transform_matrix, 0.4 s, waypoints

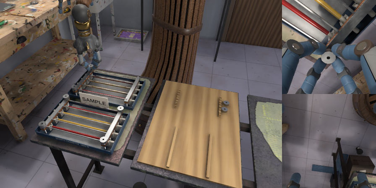R 462 -353 236, 0 0 -100, 0 100 0, 195, tips 0 -110 179, 109 0 179, 0 109 179, -109 0 179. L 630 79 76, 0 0 -100, 91 42 0, 21, tips 0 20 178, 22 0 178, 0 -21 178, -19 0 178. Camera 1049 1027 730, -48 -59 -65, -77 63 -1
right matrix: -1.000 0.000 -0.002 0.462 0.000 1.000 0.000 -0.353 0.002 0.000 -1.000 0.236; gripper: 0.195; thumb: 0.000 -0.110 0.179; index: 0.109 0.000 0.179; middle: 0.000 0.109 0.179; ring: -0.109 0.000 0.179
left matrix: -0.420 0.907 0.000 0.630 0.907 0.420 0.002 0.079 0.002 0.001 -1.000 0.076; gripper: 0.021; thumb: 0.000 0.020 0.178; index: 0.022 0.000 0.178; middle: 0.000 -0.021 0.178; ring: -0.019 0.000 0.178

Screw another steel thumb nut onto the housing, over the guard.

right matrix: -1.000 0.001 -0.002 0.462 0.001 1.000 0.001 -0.353 0.002 0.001 -1.000 0.236
left matrix: -0.420 0.908 -0.001 0.631 0.908 0.420 0.003 0.081 0.003 0.001 -1.000 0.077; gripper: 0.007; thumb: 0.001 0.007 0.171; index: 0.002 0.000 0.166; middle: 0.000 -0.001 0.167; ring: -0.002 0.001 0.168
